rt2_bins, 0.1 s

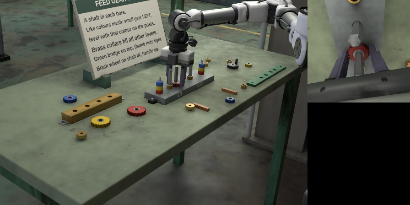R 705 18 858, 0 1 -100, -99 -17 0, 41. Base. Camera -115 1162 1411, 57 -71 -41, -77 -64 4

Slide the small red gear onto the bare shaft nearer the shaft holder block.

0 128 128 128 128 127 128 131 128 128 128
